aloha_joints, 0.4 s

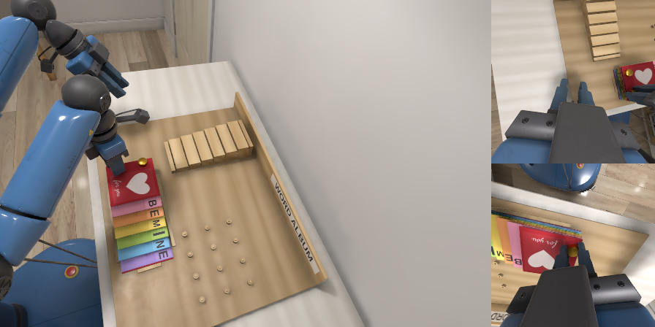R joints -53 20 90 0 -110 -151, 365 159 70, 0 0 -100, -40 92 0, 21. L joints 38 -8 131 30 -102 -47, 414 342 144, 54 -20 -82, -34 -94 0, 24. Torso joints 683. Base. Camera 444 -284 692, 30 49 -82, 93 -34 14
[0.670, -0.133, 2.291, 0.519, -1.778, -0.812, 0.25, -0.922, 0.354, 1.569, 0.000, -1.924, -2.634, 0.22, 0.683, 0.000, 0.000, 0.000]

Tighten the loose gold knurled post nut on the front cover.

[0.671, -0.134, 2.291, 0.520, -1.778, -0.813, 0.25, -0.922, 0.352, 1.570, 0.001, -1.923, -1.689, 0.00, 0.683, 0.000, 0.000, 0.000]
